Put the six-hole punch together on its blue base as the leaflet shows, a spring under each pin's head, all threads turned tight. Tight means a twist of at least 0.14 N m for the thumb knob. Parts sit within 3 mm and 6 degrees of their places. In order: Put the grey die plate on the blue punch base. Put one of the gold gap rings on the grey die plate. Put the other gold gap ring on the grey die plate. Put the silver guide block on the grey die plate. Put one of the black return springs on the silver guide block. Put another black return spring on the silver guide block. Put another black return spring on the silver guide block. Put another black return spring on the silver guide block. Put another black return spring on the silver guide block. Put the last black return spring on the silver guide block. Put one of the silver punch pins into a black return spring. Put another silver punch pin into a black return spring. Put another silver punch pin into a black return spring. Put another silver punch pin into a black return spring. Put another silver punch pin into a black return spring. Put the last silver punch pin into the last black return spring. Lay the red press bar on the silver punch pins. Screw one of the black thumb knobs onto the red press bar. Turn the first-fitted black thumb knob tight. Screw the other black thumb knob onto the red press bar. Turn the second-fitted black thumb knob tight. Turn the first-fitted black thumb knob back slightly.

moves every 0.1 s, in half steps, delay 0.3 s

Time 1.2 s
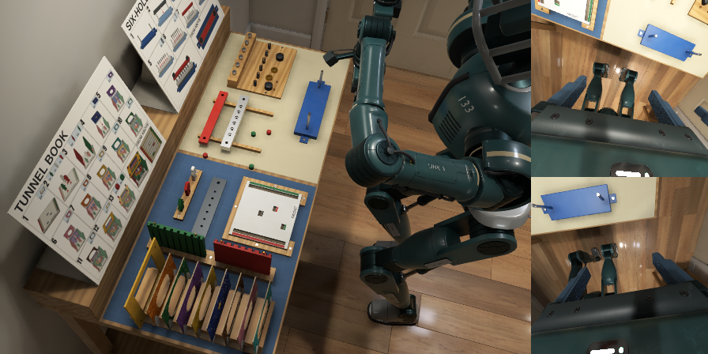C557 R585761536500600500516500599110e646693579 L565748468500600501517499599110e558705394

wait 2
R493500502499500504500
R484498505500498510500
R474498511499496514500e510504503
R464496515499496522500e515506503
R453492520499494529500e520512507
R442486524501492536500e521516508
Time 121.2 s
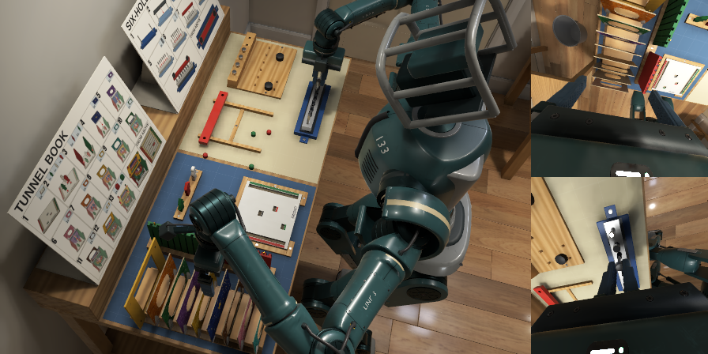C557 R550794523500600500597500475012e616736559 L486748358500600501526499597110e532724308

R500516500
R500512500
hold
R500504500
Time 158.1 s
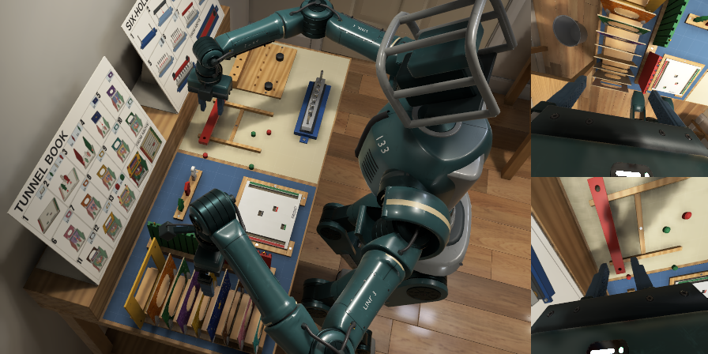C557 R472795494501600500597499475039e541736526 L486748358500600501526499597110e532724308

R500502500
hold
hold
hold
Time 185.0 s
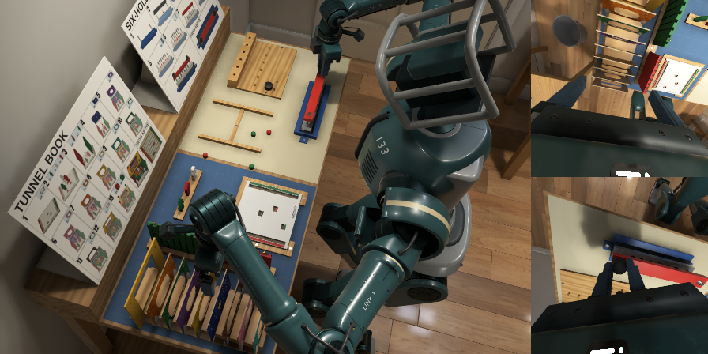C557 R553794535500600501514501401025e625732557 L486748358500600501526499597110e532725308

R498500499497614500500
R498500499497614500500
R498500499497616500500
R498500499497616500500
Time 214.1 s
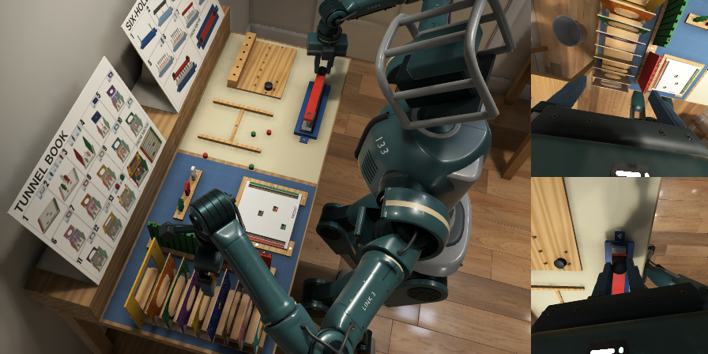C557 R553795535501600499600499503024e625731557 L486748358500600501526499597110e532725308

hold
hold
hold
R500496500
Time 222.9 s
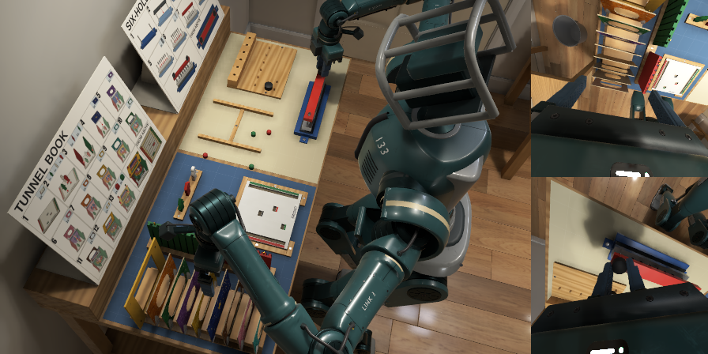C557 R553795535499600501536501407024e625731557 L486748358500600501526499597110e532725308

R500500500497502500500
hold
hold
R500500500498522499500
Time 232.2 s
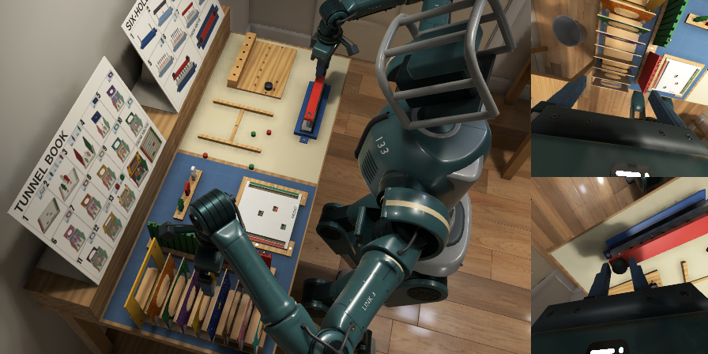C557 R553795535500600500453500412033e625731557 L486748358500600501526499597110e532725308

R500502500498608499500
R501500498498610499500
R500500500498608499500
R500500500498608499500
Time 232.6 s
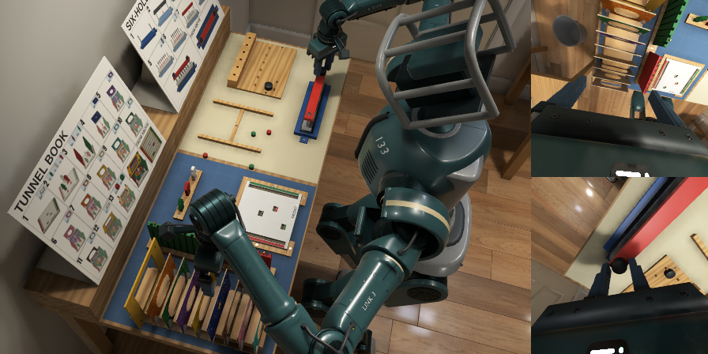C557 R553795535500600500417500444033e625731557 L486748358500600501526499597110e532725308

R500500500498602499500
R500500500501566498500
hold
hold
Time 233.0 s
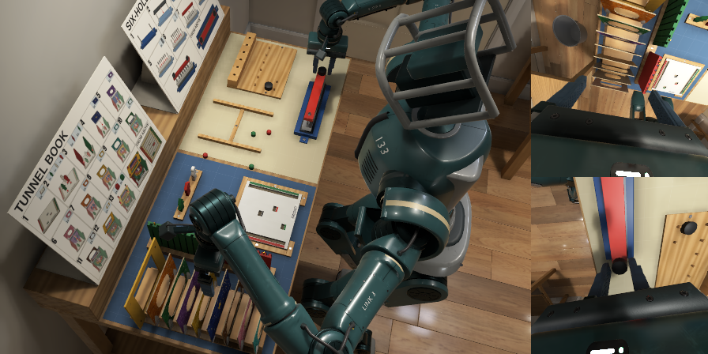C557 R553795535499600500404500528033e625731557 L486748358500600501526499597110e532725308

hold
R500500500499500502467
hold
hold
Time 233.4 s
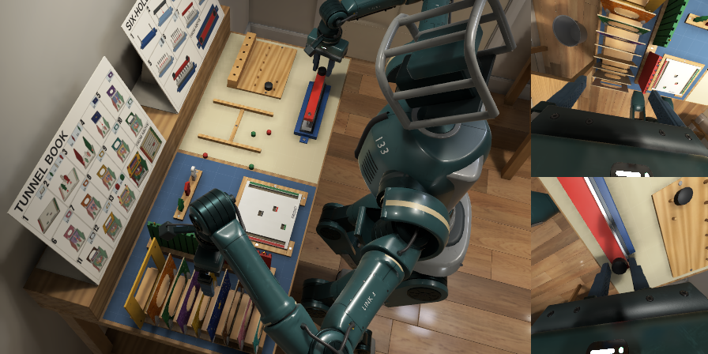C557 R553795535500600501412500547033e625731557 L486748358500600501526499597110e532725308

hold
hold
hold
hold
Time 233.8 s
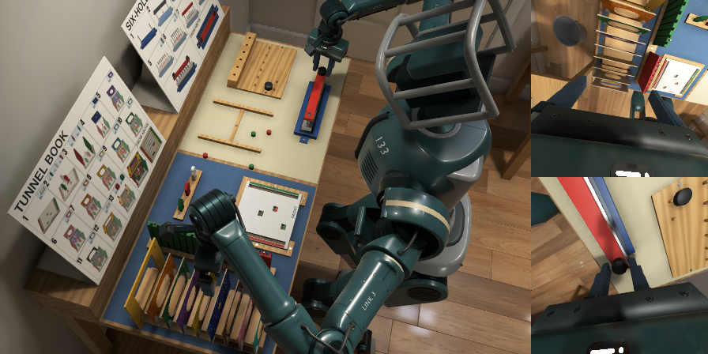C557 R553795535499600500412499547033e625731557 L486748358500600501526499597110e532725308

hold
R500500500500474500500
R500500500500430500500
R500500500503396500500
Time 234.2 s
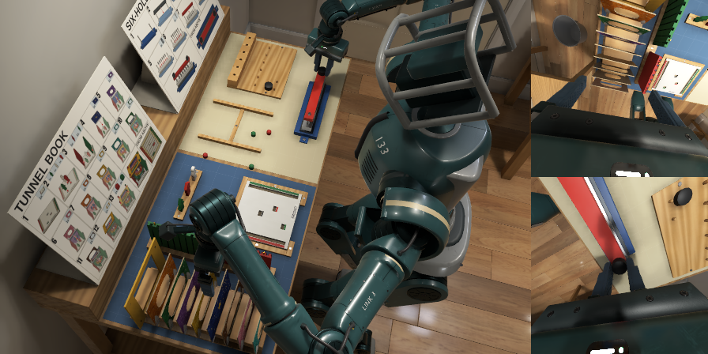C557 R553795535499600500412499547025e625731557 L486748358500600501526499597110e532725308

R500500500502384501500
R500500500502384501500
R500500500502384501500
R500500500502382501500
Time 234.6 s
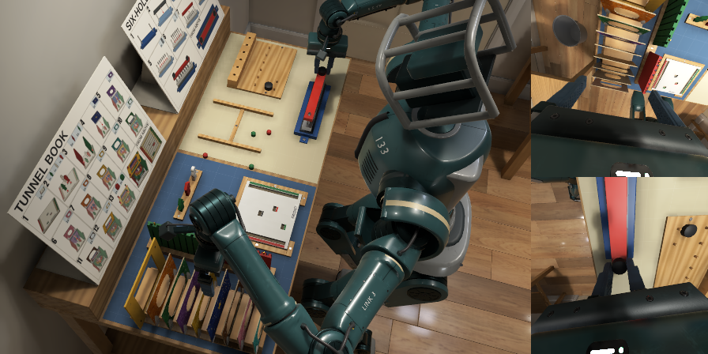C557 R553795535500600500400500495025e625731557 L486748358500600501526499597110e532725308

R500500500502382501500
R500500500500384503500
R500500500500384503500
R500500500502384501500
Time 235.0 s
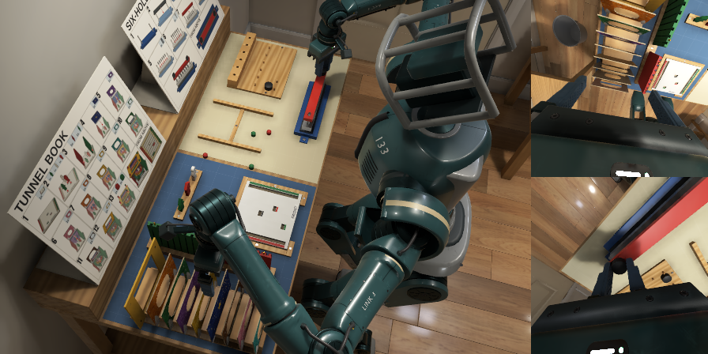C557 R553795535500600500437500422025e625731557 L486748358500600501526499597110e532725308

R500500500502382501500
R500500500502384501500e499508502
R500500500502384501500
R500500500502382501500
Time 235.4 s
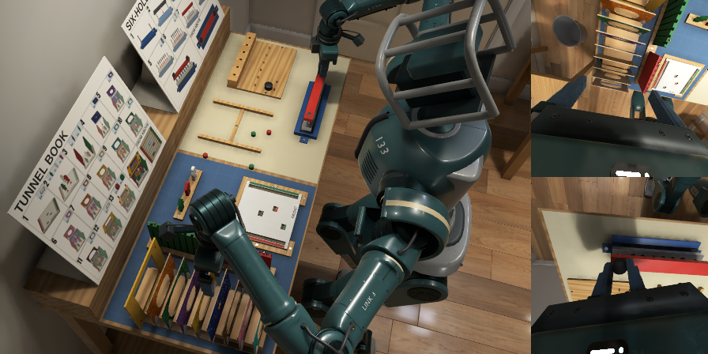C557 R553795535500600500516500401025e625731557 L486748358500600501526499597110e532725308

R500500500502384501500
R500500500502384501500
R500500500502382504500
R500500500502382504500
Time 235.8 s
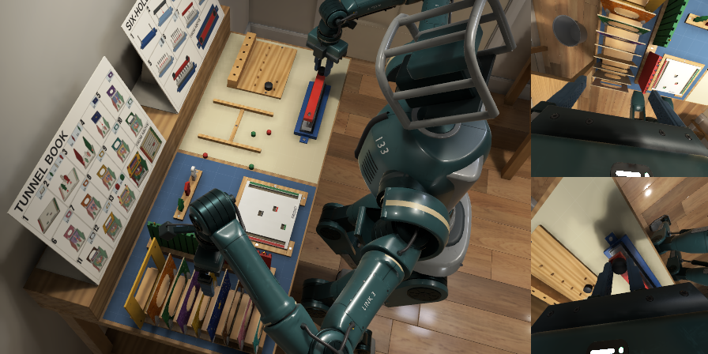C557 R553795535501600499589499455025e625732557 L486748358500600501526499597110e532725308

R500500500500382503500
R500498500502384501500
R500498500500384503500
R500498500500384503500
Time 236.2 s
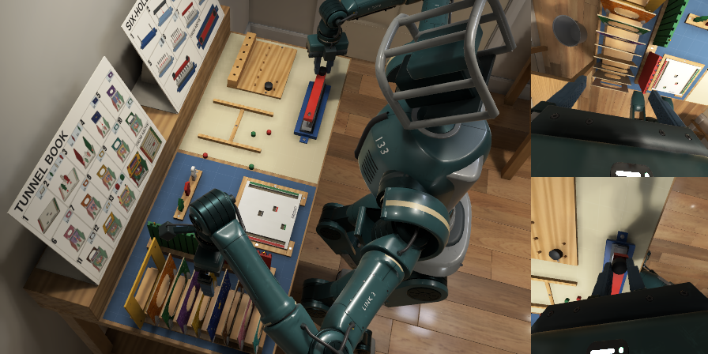C557 R553795535500600500596500528025e625731557 L486748358500600501526499597110e532725308

R500498500502384501500
R500498500502408501500
R500500500500454500500
R500500500500486500500
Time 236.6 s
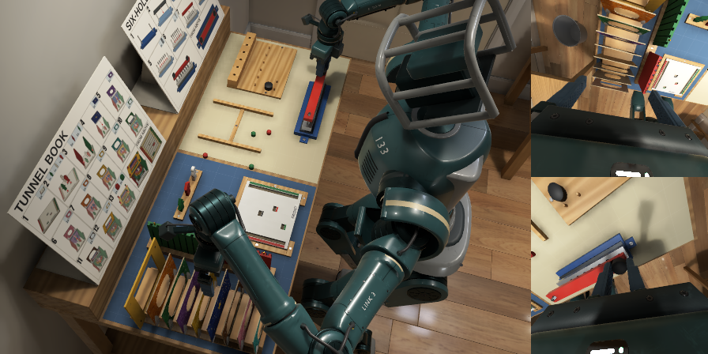C557 R553795535500600500543500590025e625731557 L486748358500600501526499597110e532725308

hold
hold
R500500500500500500517
hold
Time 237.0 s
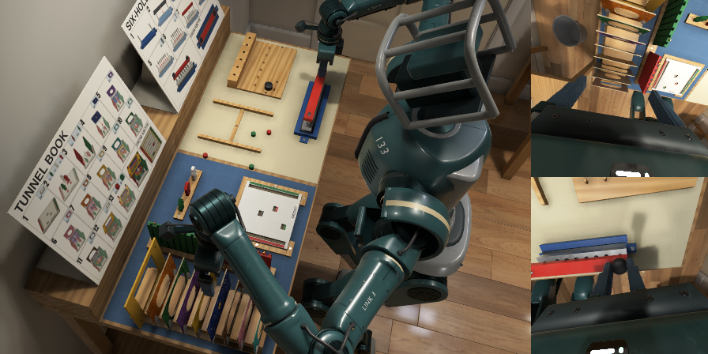C557 R553795535500600500513500599025e625731557 L486748358500600501526499597110e532725308

hold
hold
hold
hold
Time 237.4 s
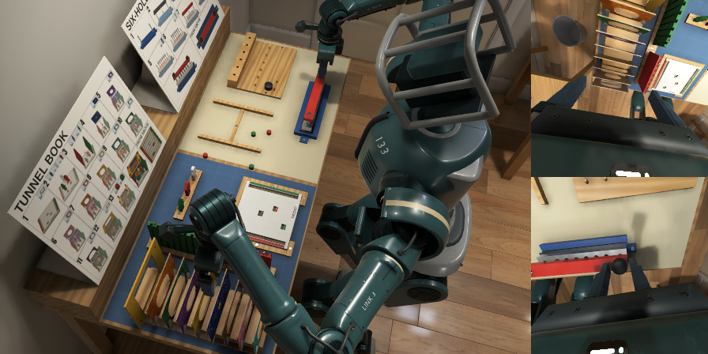C557 R553795535500600500513500599039e625731557 L486748358500600501526499597110e532725308

R501490498
R501474496
R495466486500518500500
R492468474500550500500
R490478460498574499500
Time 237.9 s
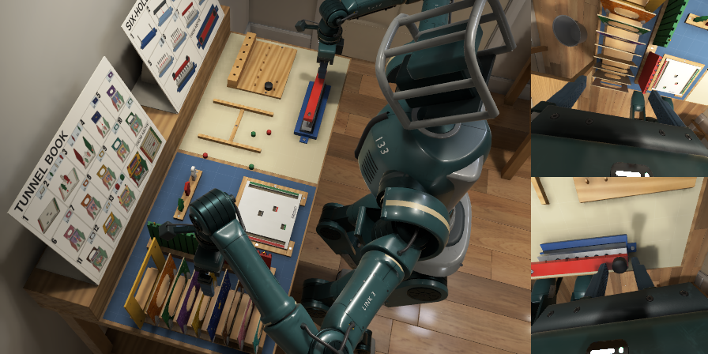C557 R553794535500600500513500599042e625731557 L486748358500600501526499597110e532725308

R487490453498584499500
R485502449498588499500
R487508451498590499500
R487514453498590499500
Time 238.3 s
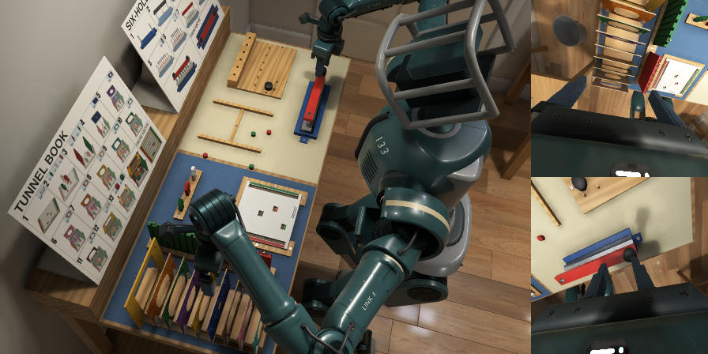C557 R552788529500600500549500587042e622733557 L486748358500600501526499597110e532725308

R488524459500588500500e459524502
R491536468500590500500e468520499
R493544482500590500500
R498554493498576499500
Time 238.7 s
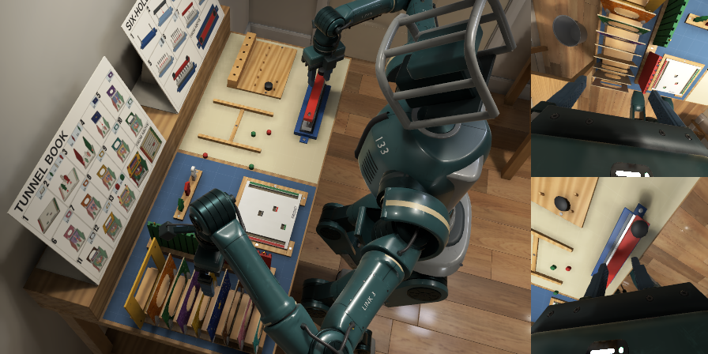C557 R549790519500600500592500540042e613741559 L486748358500600501526499597110e532725308

R498562499498552499500
R500560500500530500500
R500548500
R500528500
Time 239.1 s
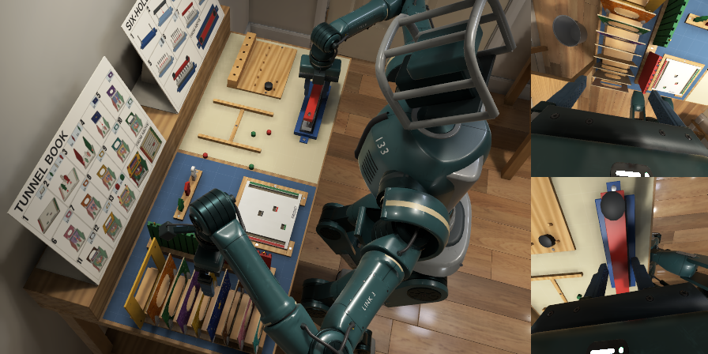C557 R547800515500600500599500483042e609745559 L486748358500600501526499597110e532725308

R500512500500500500500
hold
hold
R500500500500500500460
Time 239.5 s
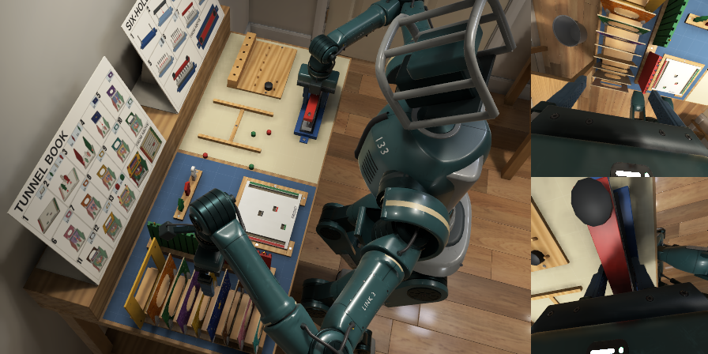C557 R548809515500600500597500475042e609747559 L486748358500600501526499597110e532725308

R500500500500500500460
R500500500500500500463
hold
hold
hold
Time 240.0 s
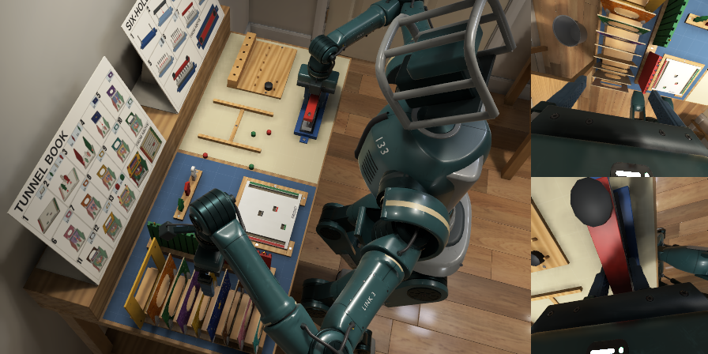C557 R548809515500600500597500475029e609747559 L486748358500600501526499597110e532725308

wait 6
R502500497
R504500495
R500500500
R495500506
R493500502
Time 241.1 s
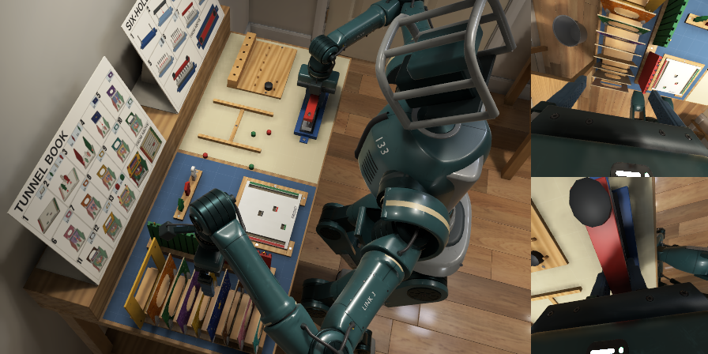C557 R548809515500600500597500475028e609747559 L486748358500600501526499597110e532725308

R494500498
R500500500
R506500502
R506500499
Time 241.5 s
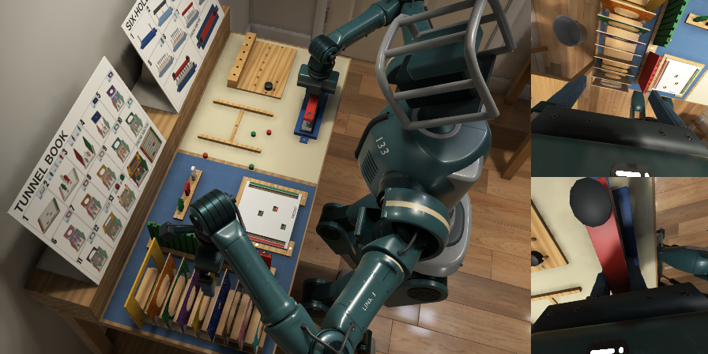C557 R548809515500600500597500475028e609748559 L486748358500600501526499597110e532725308

R504500495
R497500500
R494500505
R493500502
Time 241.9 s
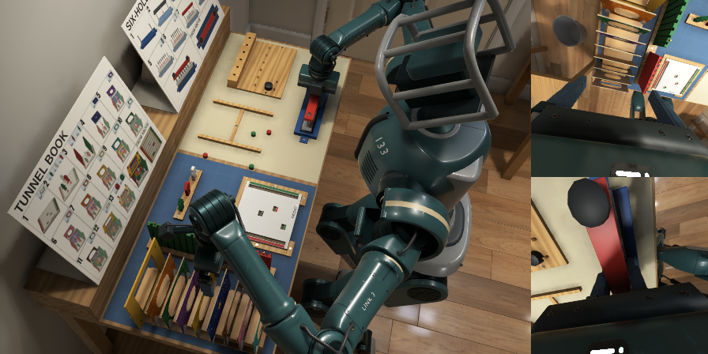C557 R548809515500600500597501475028e610747559 L486748358500600501526499597110e532725308

R494500498
R500500500
R506500502
R506500499
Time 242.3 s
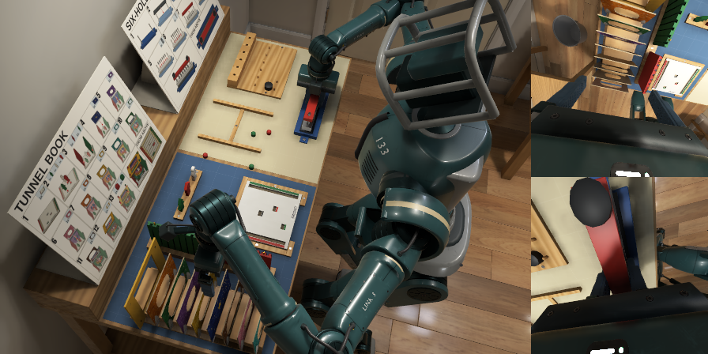C557 R548809515500600500597500475028e609748559 L486747358500600501526499597110e532725308

R504500495
R497500500
R494500505
R493500502
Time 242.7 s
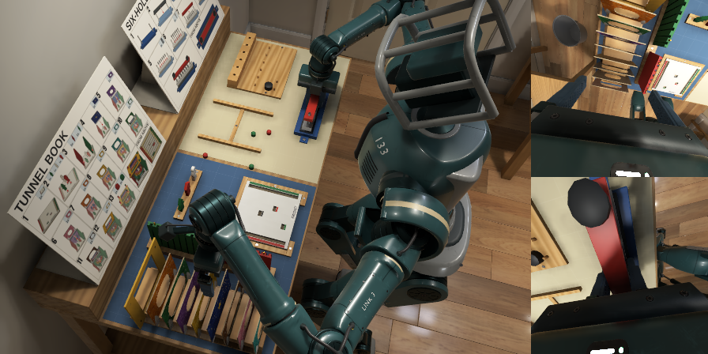C557 R548809515500600500597500475028e610747559 L486748358500600501526499597110e532725308

R494500498
R500500500
R506500502
R503500502
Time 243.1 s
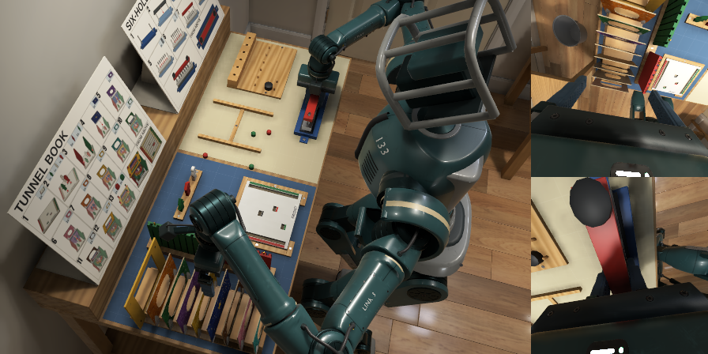C557 R548809515500600500597500475028e609748559 L486748358500600501526499597110e532725308

R500500500
hold
hold
hold
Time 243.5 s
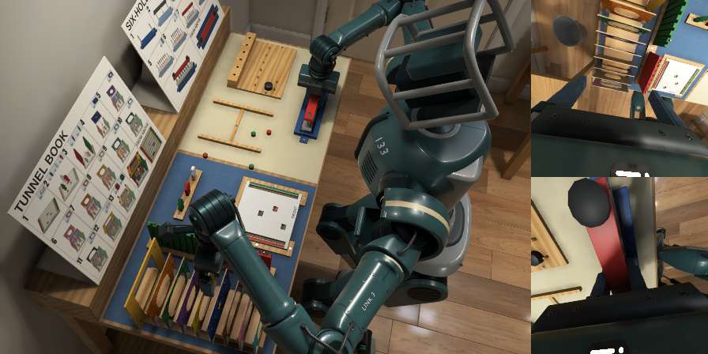C557 R548809515500600500597500475028e610747559 L486748358500600501526499597110e532725308

R500500500500500500510
hold
hold
hold
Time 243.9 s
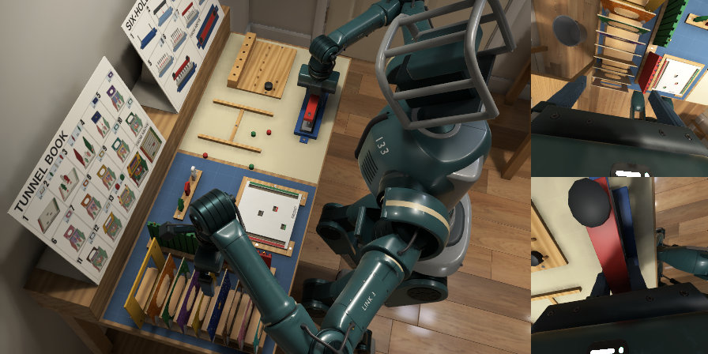C557 R548809515500600500597500475028e609747559 L486748358500600501526499597110e532725308

R500490500
R500476500
R500454500
R500432500
R503418510500506500500
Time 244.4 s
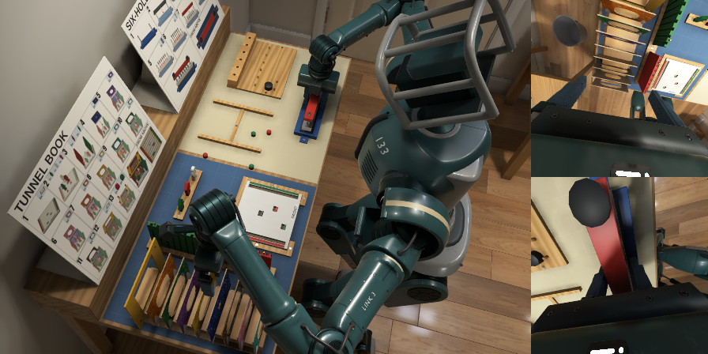C557 R548808515500600500597500475038e609747559 L486748358500600501526499597110e532725308

R507416525500516500500
R514434548500524500500
R521466575500528500500
R523502584500528500500
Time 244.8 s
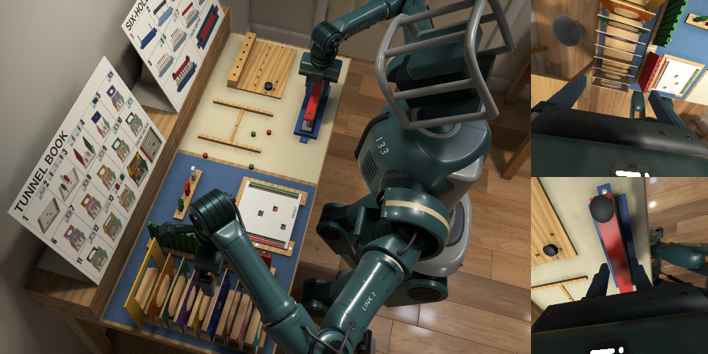C557 R548795516500600500596500473038e610744559 L486748358500600501526499597110e532725308

R518532570500522500500
R512542544500514500500
R505538521500508500500
R501524506
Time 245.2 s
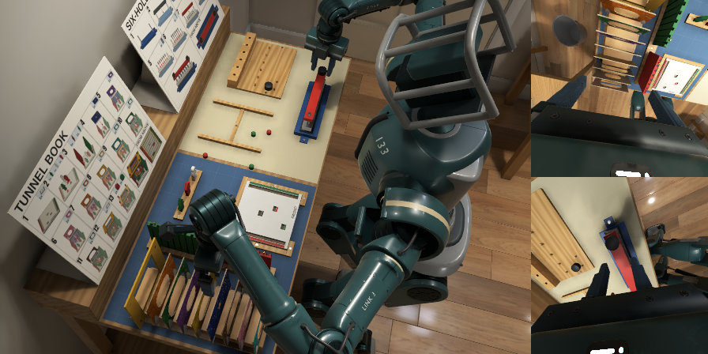C557 R552787529500600500590500456038e622734558 L486748358500600501526499597110e532725308

R500512500
hold
hold
hold
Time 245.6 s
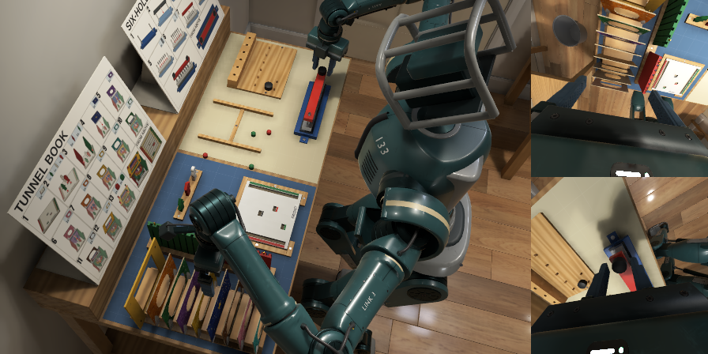C557 R553795535500600500586500449038e625731557 L486748358500600501526499597110e532725308

R500500500500500500462
hold
hold
hold
hold
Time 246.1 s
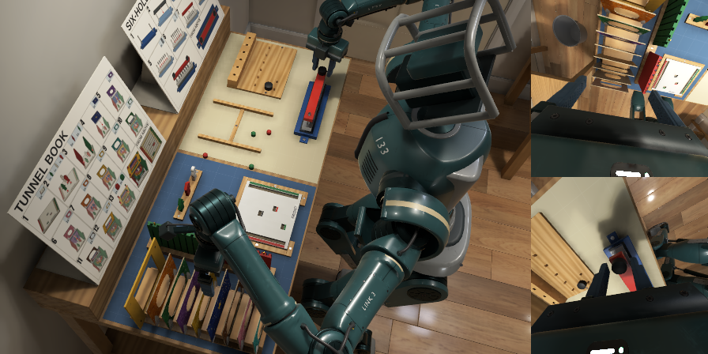C557 R553795535500600500586500449033e625731557 L486748358500600501526499597110e532725308

hold
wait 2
R500500500500542500500
R500500500498584499500
R500500500498602499500
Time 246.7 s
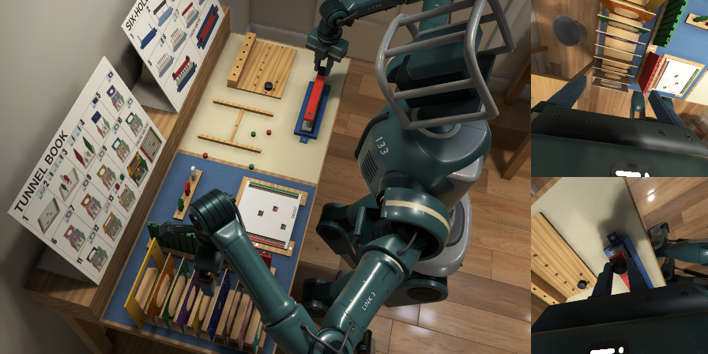C557 R553795535500600500586500449024e625731557 L486748358500600501526499597110e532725308

R500500500498604499500
R500500500498604499500
R500500500498598499500
R500500500498562499500
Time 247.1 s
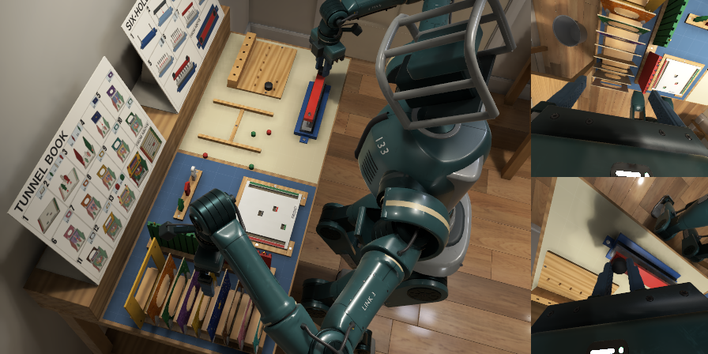C557 R553795535499600500546500411024e625731557 L486748358500600501526499597110e532725308

R500500500498524499500
hold
hold
R500500500497522500500
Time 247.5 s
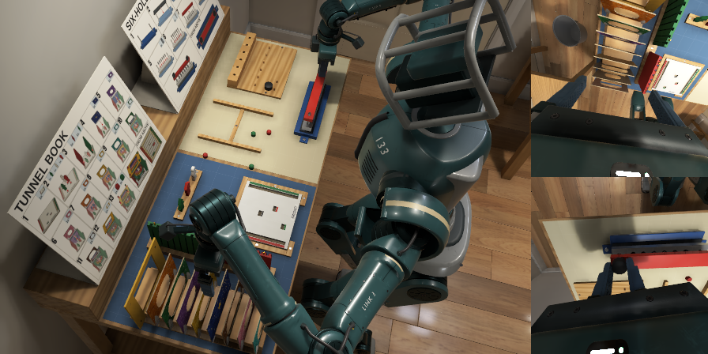C557 R553795535500600501492501400024e625731557 L486748358500600501526499597110e532725308

R500500500497540500500
R500500500498530499500
R500500500498512499500
hold
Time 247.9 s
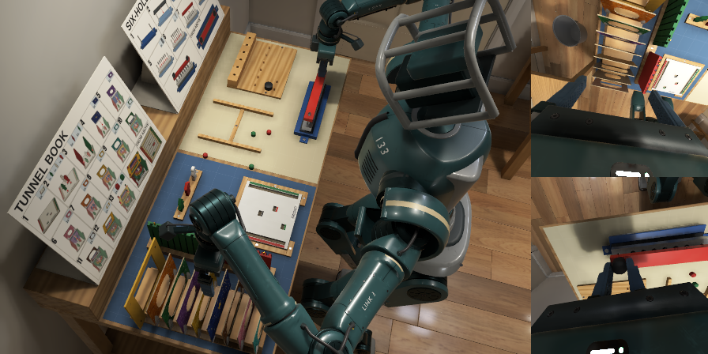C557 R553795535499600500481500402024e625731557 L486748358500600501526499597110e532725308

hold
R500500500499520502500
R500500500499538502500
R500500500498530499500
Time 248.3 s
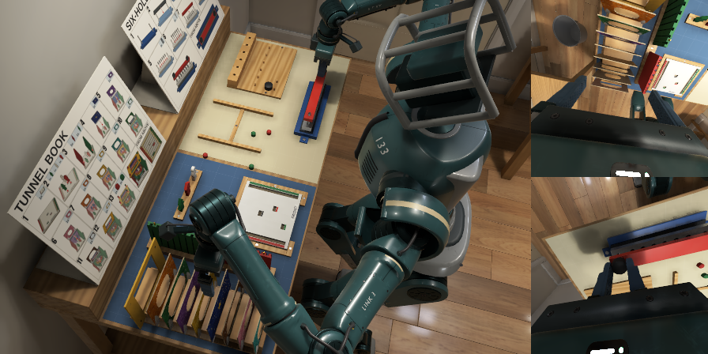C557 R553795535500600500472500404024e625731557 L486748358500600501526499597110e532725308

R500500500498512499500
hold
hold
R500500500500522500500
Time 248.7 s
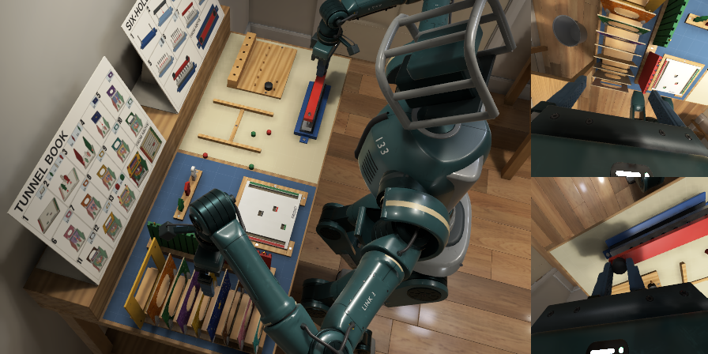C557 R553795535500600500454500411024e625731557 L486748358500600501526499597110e532725308

R500500500499540502500
R500500500499530502500
R500500500500512500500
hold
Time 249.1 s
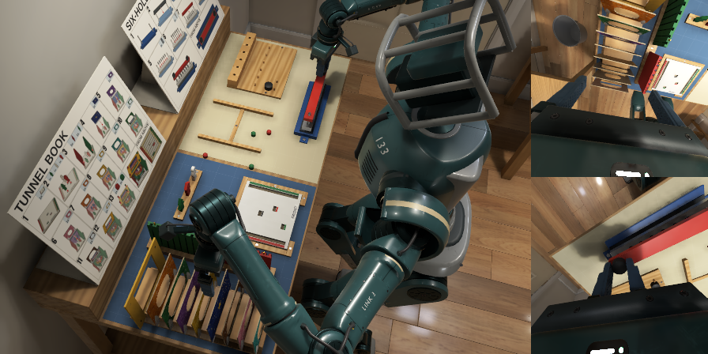C557 R553795535500600500446500416024e625731557 L486748358500600501526499597110e532725308

hold
R500500500498532499500
R500500500498566499500
R500500500498580499500
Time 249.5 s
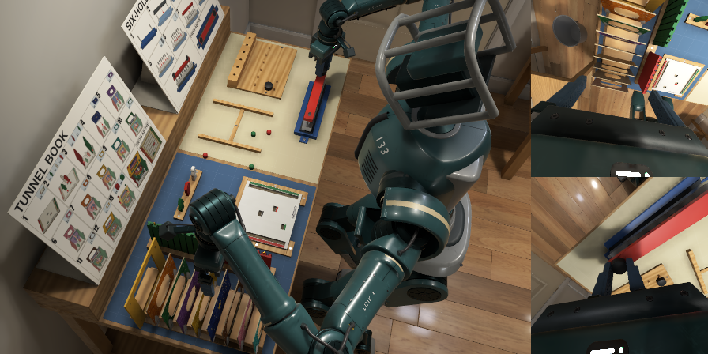C557 R553795535500600500438500422024e625731557 L486748358500600501526499597110e532725308

R500500500500576500500
R500500500500548500500
R500500500500518500500
hold
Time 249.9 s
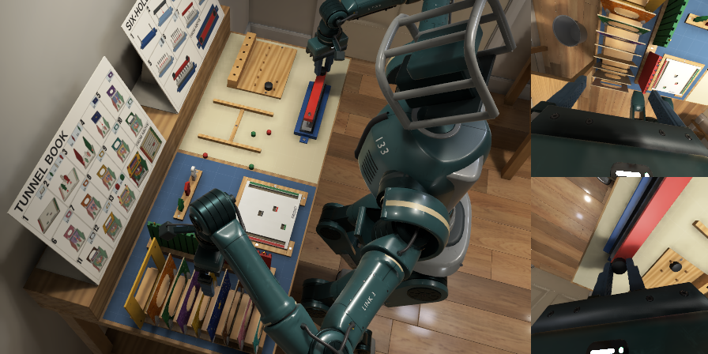C557 R553795535500600500410500456024e625731557 L486748358500600501526499597110e532725308

hold
R500500500500534500500
R500500500500566500500
R500500500497580500500
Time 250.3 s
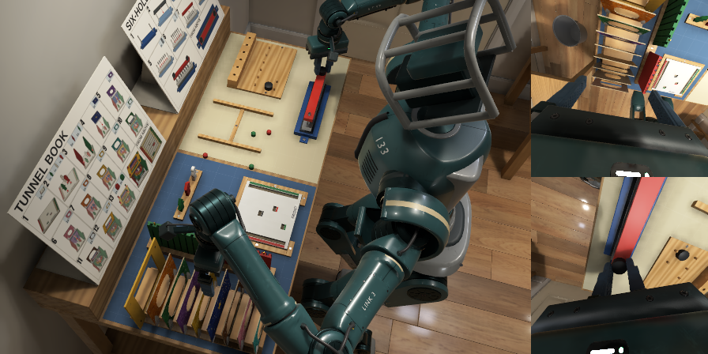C557 R553795535500600500405500469024e625731557 L486748358500600501526499597110e532725308

R500500500497576500500
R500500500500550500500
hold
R500500500500502500500
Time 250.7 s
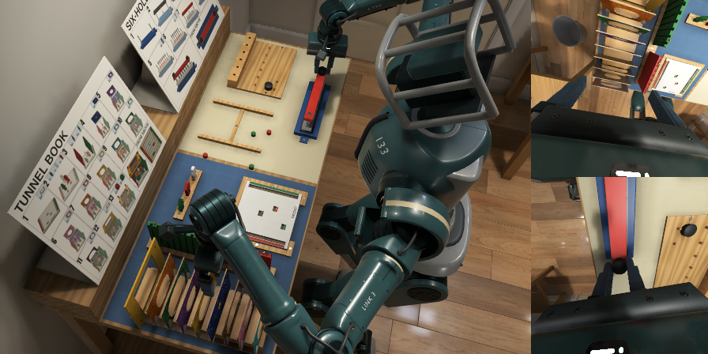C557 R553795535500600500401500513024e625731557 L486748358500600501526499597110e532725308

hold
R500500500500506500500
R500500500500534500500e499508502
R500500500498562499500
R500500500498578499500
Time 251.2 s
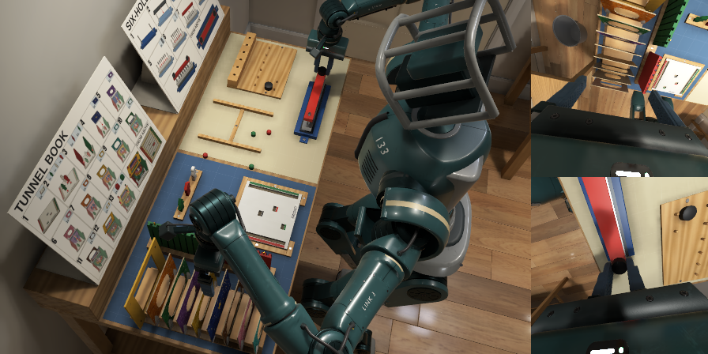C557 R553795535500600500404500528024e625730557 L486748358500600501526499597110e532725308

R500500500498576499500
R500500500498548499500
R500500500498520499500
hold
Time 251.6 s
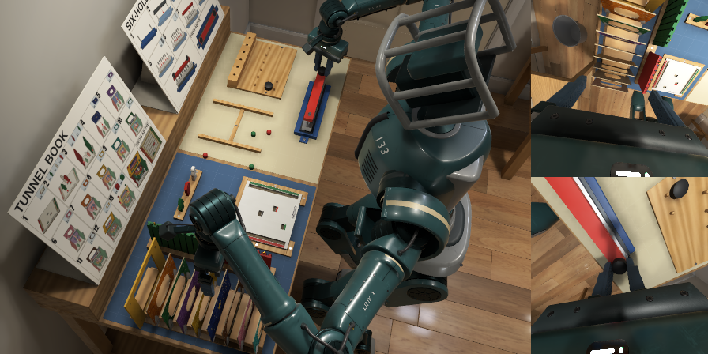C557 R553795535500600500421499561024e625731557 L486748358500600501526499597110e532725308

hold
R500500500498498499512
hold
hold
